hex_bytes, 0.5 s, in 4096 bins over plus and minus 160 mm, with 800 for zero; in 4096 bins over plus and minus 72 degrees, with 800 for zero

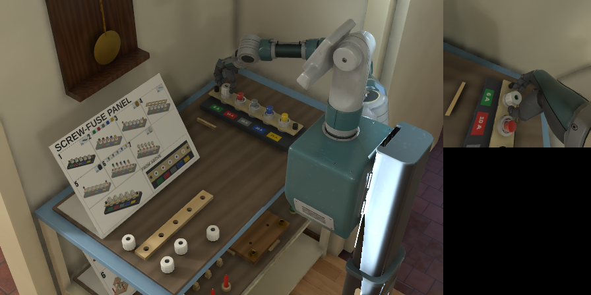R 15 1210 1647, 1 100 -1, -58 1 81, 41, tips 15 19 124, 24 75 125, 7 75 125, -10 41 64, -22 39 58. Base. Camera 1309, 0 67 74, 100 0 0

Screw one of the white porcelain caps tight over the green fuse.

7FF7FF8177FD8013E393D80080080080080080080080080080080180C800800800800800800
